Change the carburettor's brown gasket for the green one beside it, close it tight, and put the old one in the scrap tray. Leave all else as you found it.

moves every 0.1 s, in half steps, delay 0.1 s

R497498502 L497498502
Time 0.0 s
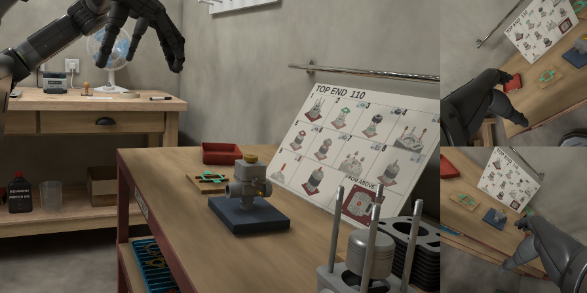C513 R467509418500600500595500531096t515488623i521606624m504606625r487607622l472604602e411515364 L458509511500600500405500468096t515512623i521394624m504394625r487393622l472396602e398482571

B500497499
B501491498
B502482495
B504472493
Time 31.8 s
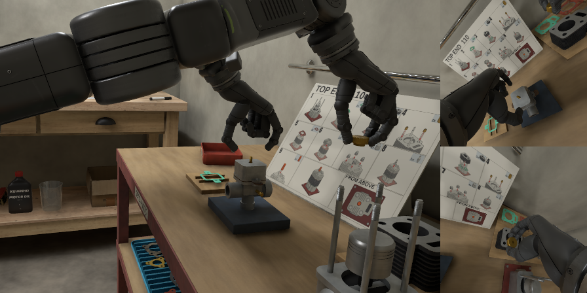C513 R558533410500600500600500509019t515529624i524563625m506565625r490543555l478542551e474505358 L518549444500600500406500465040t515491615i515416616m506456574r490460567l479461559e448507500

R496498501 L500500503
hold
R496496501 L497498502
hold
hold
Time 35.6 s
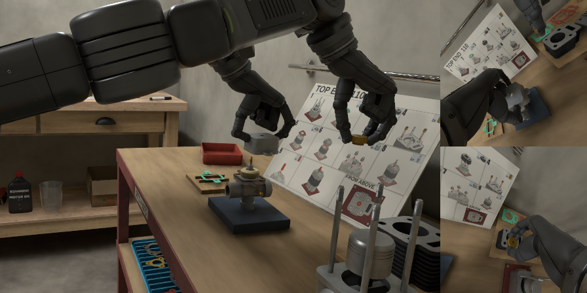C513 R558533410500600500600500509019t514529624i524563625m506565625r490543555l478542551e474505358 L523545429499600500407499465031t515484609i516422608m506455563r490458556l478458551e454506482

L522572427e521538426
L517588441e519554440
L516594452e516572452
L512596460
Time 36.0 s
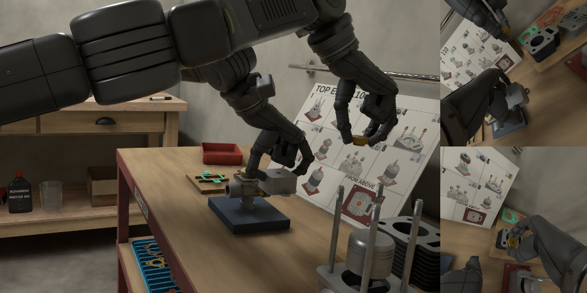C513 R558533410500600500600500509019t514529624i524563625m506565625r490543555l478542551e474505358 L528559415499600500407500464031t515484609i516422608m506455563r490457556l478458551e457512470

L507588477
L501574492e504562489
L497550500e503550498
L497530502t501494499i501506499
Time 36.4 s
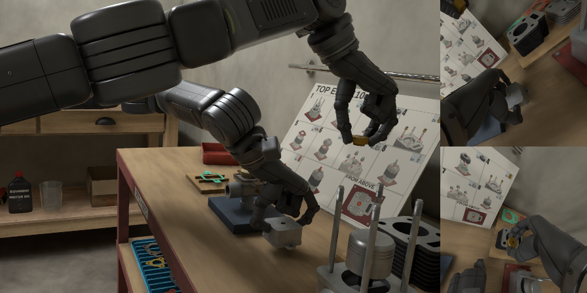C513 R558533410500600500600500509019t514529624i524563625m506565625r490543555l478542551e474505358 L531578409500600500407500464031t515484609i516422608m506455563r490457556l478458551e459526464

Lt500498500i500502500
L498500501t500501501i500500501
Lt499501502i499499502
Lt499501503i499498504
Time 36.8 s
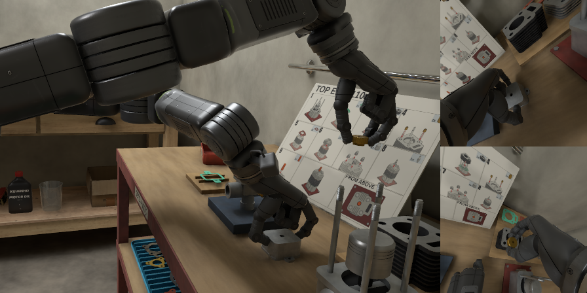C513 R557533410500600500600500509019t514529624i524563625m506565625r490543555l478542551e474505358 L531582409500600500407500464033t515486609i516421609m506455563r490457556l478458551e459530464

Lt499502505i500498505
Lt499502505i500497505
Lt500502503m500500501r500501501l500500501
Rt502514496i499492497 Lt501502501i500498502m500501505r500502504l500501503
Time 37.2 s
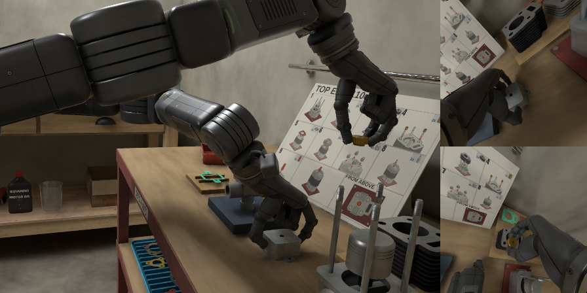C513 R558533410500600500600500509019t514529624i524563625m506565625r490543555l478542551e474505358 L531582409500600500407500464037t514488615i515418615m506455563r490457556l478458551e459530464

Lm500500506r500501503l501503504
Li500499500m500500506r500502506l501501504
Lt500501500m500500505r500501504l501500502
Lm500501504r500500504l500500502
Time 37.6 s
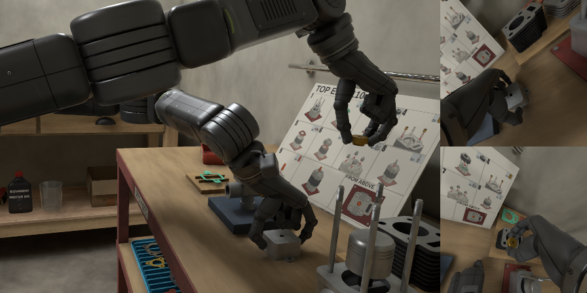C513 R558533410500600500600500509019t514529624i524562625m506564625r490543555l478542551e474505358 L531582409500600500407500464039t515490615i515416616m506455570r490459561l478460555e459530464

Lm500501503r500500502l500500502
Lr500500502
Lm500500501r500500502l500500502
Lr500500502
L497498502
Lr500501501l501500501
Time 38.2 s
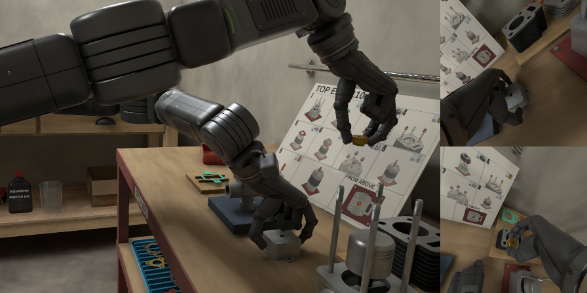C513 R558533410500600500600500509019t514529624i524562625m506564625r490543555l478542551e474505358 L531582409500600500407500464040t515490615i515416616m506456574r490459566l478460558e459530464

hold
hold
L497474502
L497450502t500498496i500503496
L498426501t501492491i501508491
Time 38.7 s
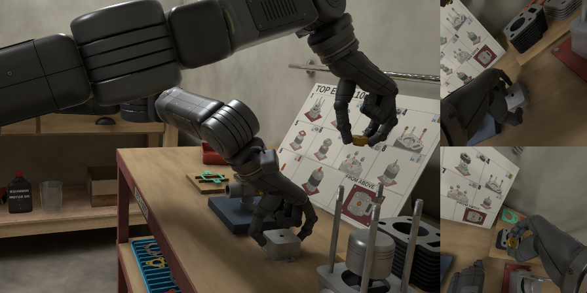C513 R558533410500600500600500509019t514529624i524562625m506564625r490543555l478542551e474505358 L531579409500600500407500464039t515490615i515416616m506456574r490460566l479461559e459529465

L497414502t502488492i502511493
Rt503515496 L495404509t502489495i502510496
L490404523t501492498i501506499e494450515
L481424550t500498500i500505500e492458549
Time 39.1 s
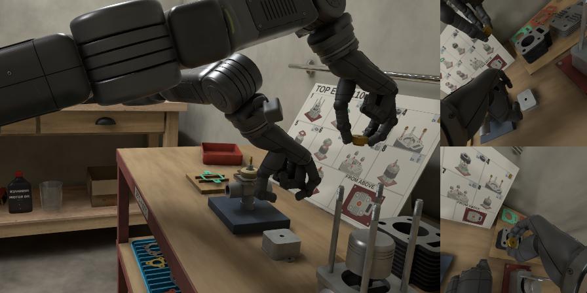C513 R558533410500600500600500509019t515529624i524562625m506564625r490543555l478542551e474505358 L530561411500600500407500464021t517478607i517429608m506456574r490460566l479461559e458521465

L470448576i500503500e490472581
L466472593t500501500
L463486599t500498500
L462496598t500498499i500503499r500500499
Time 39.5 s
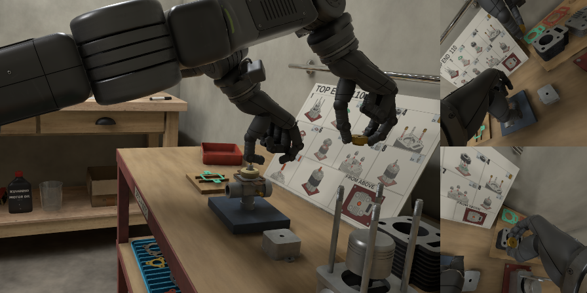C513 R558533410500600500600500509019t515529624i524562625m506564625r490543555l478542551e474505358 L524552427500600500407500464018t517477607i517432608m506456574r490460566l479461559e456514480

L464496594t500498500i500501500r500499500e471502590
L467498584t500498499i500502499e469500580
L471498573t501499500i500499500
L477502556
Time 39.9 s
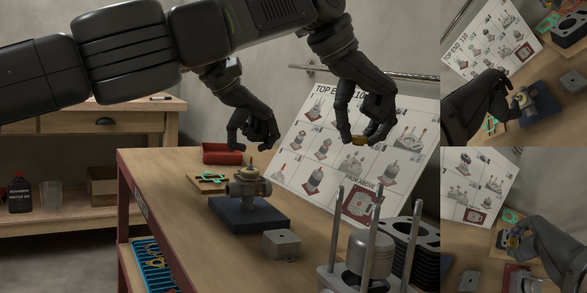C513 R557533410500600500600500509019t515529624i524562625m506564625r490543555l478542551e474505358 L517551446500600500407500464014t517474606i517434607m506456574r490459566l479460559e450515501

L485504539
L490508526r500501500
L492510516
L496510508
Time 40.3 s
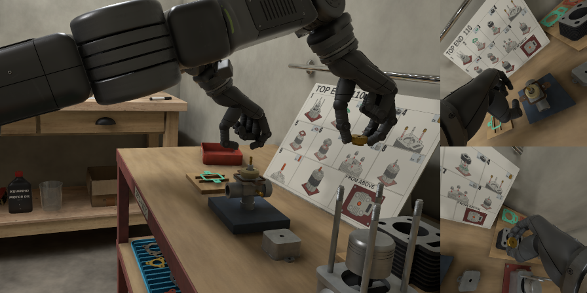C513 R558533410500600500600500509019t515529624i524562625m506564625r490543555l478542551e474505358 L514553454500600500407500464014t518474606i517433607m506456574r490460566l479460559e446516509

L498506501
L497502500
hold
hold
hold
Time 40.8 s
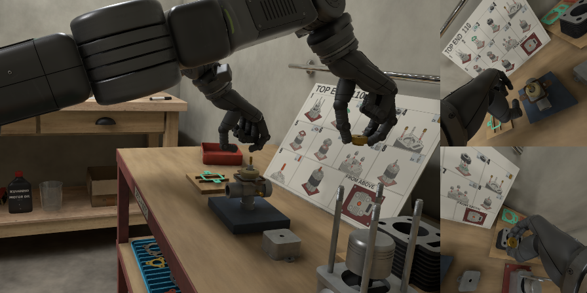C513 R557533410500600500600500509019t515529624i524562625m506564625r490543555l478542551e474505358 L514554455500600500407500464014t518474606i517433607m506456574r490460566l479460559e445518510

hold
L499498498
L498498497
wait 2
L499498498
hold
L499506498
L497520500500502500500
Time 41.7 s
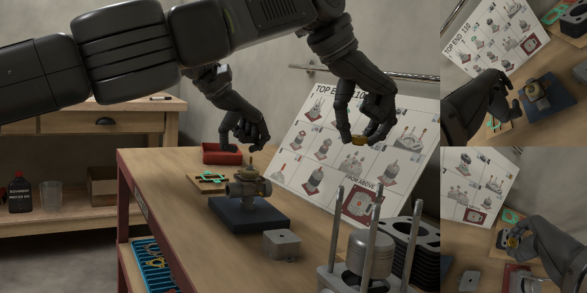C513 R557533410500600500600500509019t515529624i524562625m506564625r490543555l478542551e474505358 L514555454500600500407500464014t518474606i517433607m506456574r490460566l479460559e445518510

L497532500
L500534500502502499500
L500532500
L497528500
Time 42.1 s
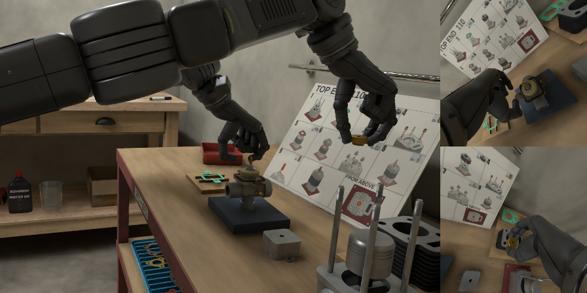C513 R558533410500600500600500509019t515529624i524562625m506564625r490543555l478542551e474505358 L514562454500600500406500466014t518474606i517433607m506456574r490460566l479460559e446522511

L497520500e498506504
hold
hold
hold
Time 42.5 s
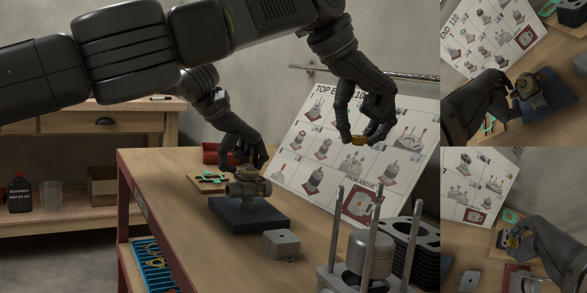C513 R557533410500600500600500509019t515529624i524562625m506564625r490543555l478542551e474505358 L514565454500600500406500466014t518474606i517433607m506456574r490460566l479460559e445522511

Lt500495500i501505500
hold
Rt501515496i498492498m501492497 Li500505500
Lt500498500i500505500
Li500505500
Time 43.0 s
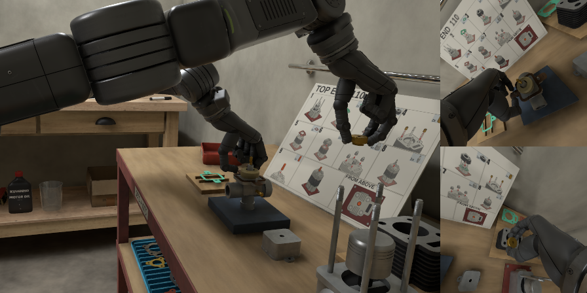C513 R558533410500600500600500509019t515529624i524562625m506564625r490543555l478542551e474505358 L514565454500600500406500466008t518469606i518438608m506456574r490460566l479460559e445522511

Lt500498500i501505500
Lt500497500i500500499
Lt500496500i500499499
Lt500500499i500503498
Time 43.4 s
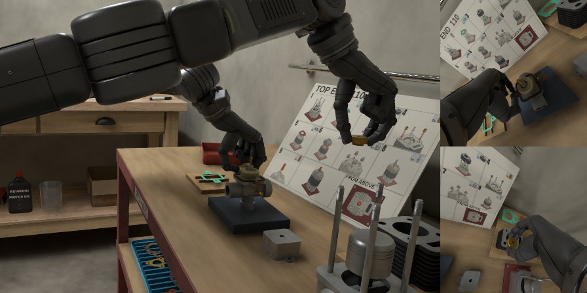C513 R558533410500600500600500509020t514529624i523562625m507564625r490543555l478542551e474505358 L515565454500600500406500466004t518467607i518440608m506456574r490460566l479460559e445522511

Lt500499498i501506498m500500498r500499498l500500499
Lt500498498i501507498m500500497r500500497l500500497
Lm500500497r500500497
Lm500500497r500500497l501499498
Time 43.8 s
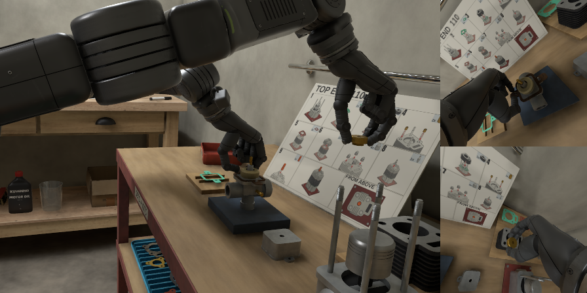C513 R558533410500600500600500509020t514529624i523562625m507564625r490543555l478542551e474505358 L515565454500600500406500466004t518467606i518440608m506456572r490460565l479460558e445522511

Lm500500497r500500497l501499498
Lm500500497r500500497l501499498
Lm500500497r500500497l500500498
hold
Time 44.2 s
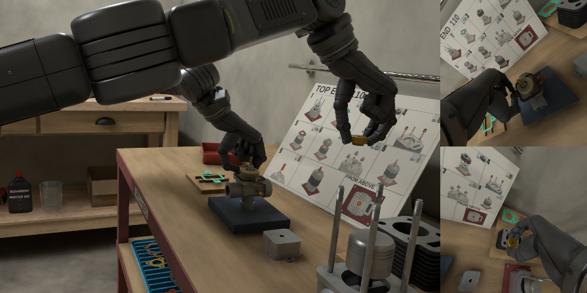C513 R558533410500600500600500509020t514529624i523562625m507564625r490543555l478542551e474505358 L515565454500600500406500466004t518467606i518440608m506456568r490460561l479459555e445522511

Rt503515496i499493498 L496494498m500500497r500499497l500500498
L496488498
L497482500
L497480500m500499498r499499499l500499498
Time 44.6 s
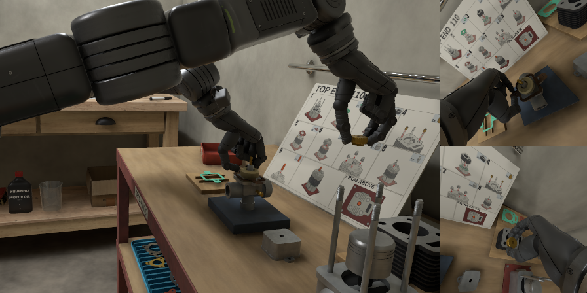C513 R558533410500600500600500509020t515529624i523562625m507564625r490543555l478542551e474505358 L514565454500600501406500466004t518467606i518440609m506456565r490459558l479459553e445522511

L499470498
L499452498
L498440501t500496498r500499499
L497438502
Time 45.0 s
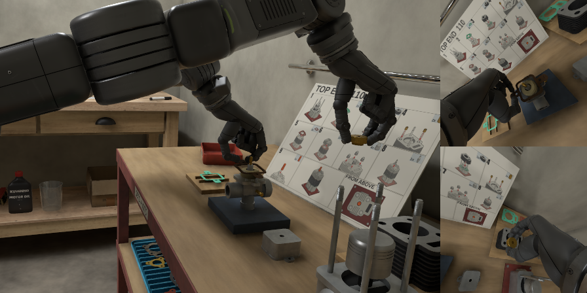C513 R557533410500600500600500509020t515528624i524562625m507564625r490543555l478542551e474505358 L514558454500600500406500466005t518467606i518441609m506455563r490458557l478458551e445519510

L497448522
L494466558500498500500e475486532
L490482589500496500500e460496553
L487490601498494501500e456504557
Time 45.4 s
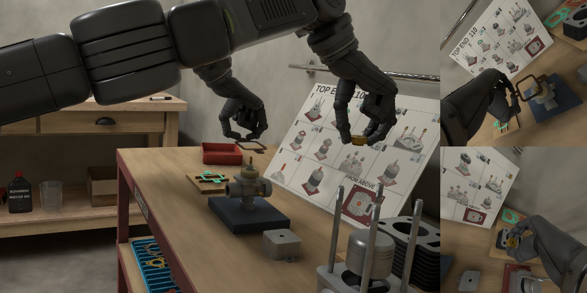C513 R558533410500600500600500509020t515528624i524562625m507564625r490543555l478542551e474505358 L514548460500600501406500465005t518467607i518441609m506455563r490458556l478458551e442515513

L488494608500494500500
L488492608500494500500
L488496605500494500500
L490496604500494500500
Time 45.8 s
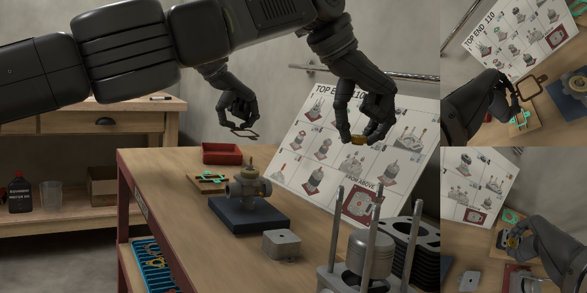C513 R557533410500600500600500509020t515528624i524562625m507564625r490543555l478542551e474505358 L511546485500600500408500461005t518467607i518441609m506455563r490458556l478458551e429517528

L488498605500494500500e452510540
L488502605502494499500e450506536
L487506607502494499500
L487510604500494500500
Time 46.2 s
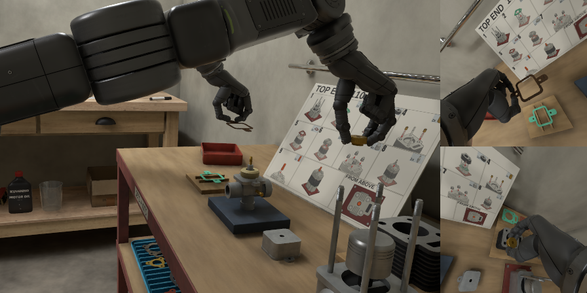C513 R557533410500600500600500509020t515528624i524562625m507564625r490543555l478542551e474505358 L510547506500600500410500457005t518467607i518441609m506455563r490458556l478458551e421519535

L488514603500494500500
L490516604
L488520603502494499500
L489520600502494499500
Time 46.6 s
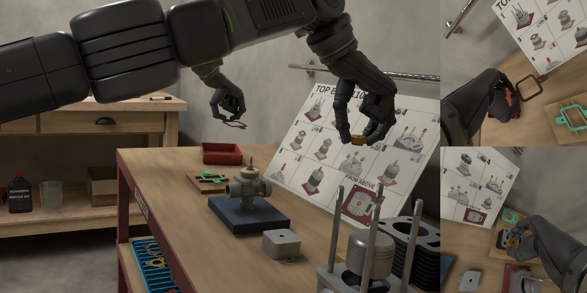C513 R557533410500600500600500509020t515528624i524562625m507564625r490543555l478542551e474505358 L507550528500600500411500454005t518467607i518441609m506455563r490458556l478458551e412522540

L489520600500494500500e480506510
L489520597500494500500e483504508
L491522586
L493526566502496499500
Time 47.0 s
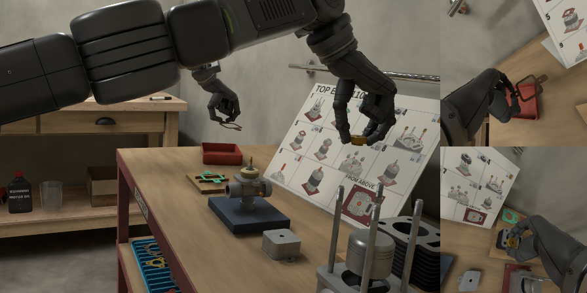C513 R557533410500600500600500509020t515528624i524562625m507564625r490543555l478542551e474505358 L505555550500600500413500450005t518467607i518441609m506455563r490458556l478458551e407525543

L493532546
L495538529
L497538515
L498534507
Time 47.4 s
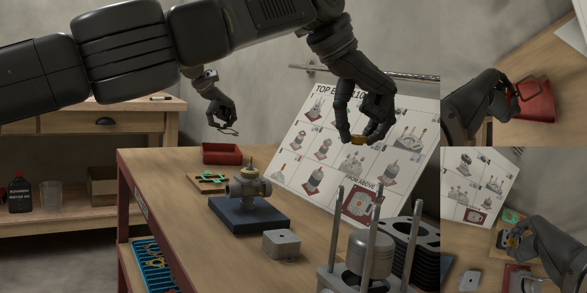C513 R557533410500600500600500509020t515528624i524562625m507564625r490543555l478542551e474505358 L504564562500600500414500449005t518467607i518441609m506455563r490458556l478458551e405528544

L498522501
L497510500
L498502497
hold
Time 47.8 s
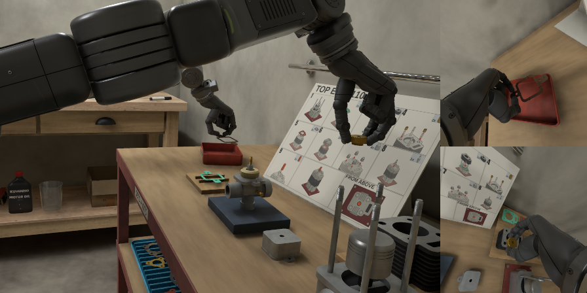C513 R557533410500600500600500509020t515528624i524562625m507564625r490543555l478542551e474505358 L504569563500600500414500449005t518467607i518441609m506455563r490458556l478458551e404530544

hold
L499498498
hold
hold
hold
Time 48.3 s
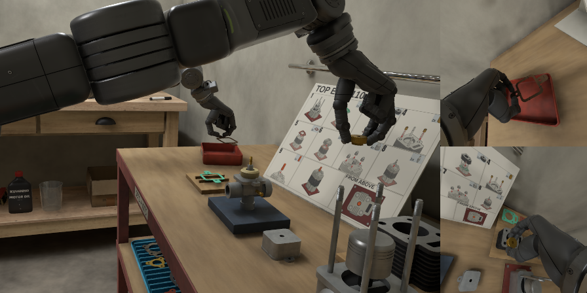C513 R557533410500600500600500509020t515528624i524562625m507564625r490543555l478542551e474505358 L504569563500600500414500449005t518467607i518441609m506455563r490458556l478458551e404530544

hold
hold
L498494497
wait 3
L499520506
L500544513
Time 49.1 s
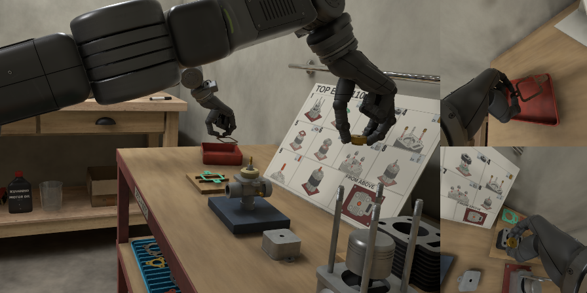C513 R557533410500600500600500509020t515528624i524562625m507564625r490543555l478542551e474505358 L504569563500600500414500449005t518467607i518441609m506455563r490458556l478458551e404530544

L499560511
L500560503500500500500e506514498
L499546498
L498526497t500497498i501504498r500499500
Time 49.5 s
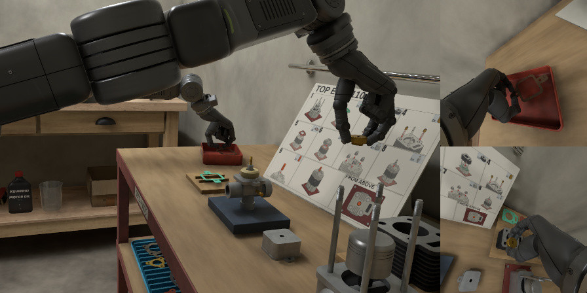C513 R557533410500600500600500509020t515528624i524562625m507564625r490543555l478542551e474505358 L504581565500600500414500449005t518467607i518441609m506455563r490458556l478458551e404533544

L498510497t500499499i500501499r500499500
Lt500501500i500499500r500501500
L499496498t500502500r500501500
Lt500503500i500498500
